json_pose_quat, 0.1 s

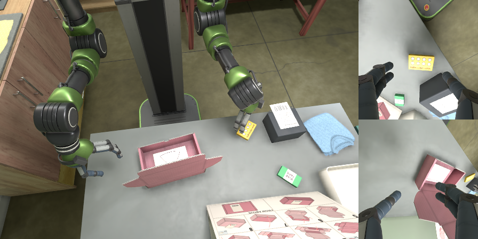R 504 -190 180, 8 44 -89, -59 75 31, 70, tips 0 -44 145, 12 43 146, -12 43 147. L 371 326 101, 11 8 -99, -73 69 -3, 100, tips 0 59 146, 12 -58 147, -12 -58 147. Base. Camera 708 51 819, -46 1 -89, 12 99 -5
{"right": {"position": [0.504, -0.190, 0.180], "rotation": [0.108, -0.294, 0.928, 0.202], "gripper": 0.070, "thumb": [0.000, -0.044, 0.145], "index": [0.012, 0.043, 0.146], "middle": [-0.012, 0.043, 0.147]}, "left": {"position": [0.371, 0.326, 0.101], "rotation": [0.068, -0.395, 0.916, 0.013], "gripper": 0.100, "thumb": [0.000, 0.059, 0.146], "index": [0.012, -0.058, 0.147], "middle": [-0.012, -0.058, 0.147]}, "base": [0.000, 0.000, 0.000]}

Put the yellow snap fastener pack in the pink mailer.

{"right": {"position": [0.503, -0.191, 0.180], "thumb": [0.000, -0.044, 0.146]}, "left": {"position": [0.370, 0.331, 0.101], "rotation": [0.068, -0.399, 0.914, 0.019], "gripper": 0.101, "thumb": [0.000, 0.060, 0.146], "index": [0.012, -0.059, 0.147]}}
